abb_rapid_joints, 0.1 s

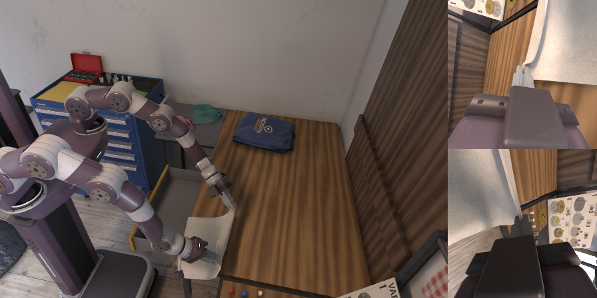R joints -4 64 42 53 -12 -33 -77, 649 -118 911, 78 18 -60, 61 0 79, 4. L joints 7 77 31 43 -65 -41 -38, 666 134 909, 68 -51 -53, -62 0 -79, 3. Torso joints 875. Base. Camera 745 -642 1865, -12 76 -64, 98 19 3
T_ROB_R: MoveAbsJ [-4.3,64.5,41.7,53.4,-12.4,-33.1,-76.8], vmax, fine, tool0;
T_ROB_R: g_MoveTo 4.4;
T_ROB_L: MoveAbsJ [7.3,77.1,31.3,42.9,-64.8,-40.9,-37.6], vmax, fine, tool0;
T_ROB_L: g_MoveTo 2.8;
Set_torso [875.0];
Set_base [0.0,0.0,0.0];

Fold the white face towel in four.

T_ROB_R: MoveAbsJ [-4.4,61.6,45.4,56.5,-10.7,-37.7,-78.7], vmax, fine, tool0;
T_ROB_R: g_MoveTo 6.5;
T_ROB_L: MoveAbsJ [7.7,71.3,38.8,46.3,-59.1,-44.2,-45.6], vmax, fine, tool0;
T_ROB_L: g_MoveTo 1.3;
